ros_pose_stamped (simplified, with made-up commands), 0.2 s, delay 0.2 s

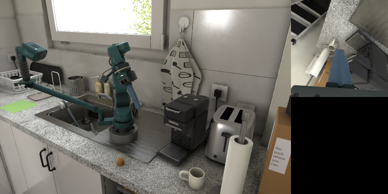R 193 44 253, 41 33 -85, -88 38 -28, 0. Camera 908 -76 569, -91 19 -36, 21 98 0
pose: {position: {x: 0.1930, y: 0.0440, z: 0.2531}, orientation: {x: -0.556, y: 0.785, z: 0.016, w: 0.272}}
gripper: {position: 0.0000}

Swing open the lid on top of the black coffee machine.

pose: {position: {x: 0.2150, y: 0.0726, z: 0.2535}, orientation: {x: -0.650, y: 0.682, z: 0.116, w: 0.315}}
gripper: {position: 0.0004}
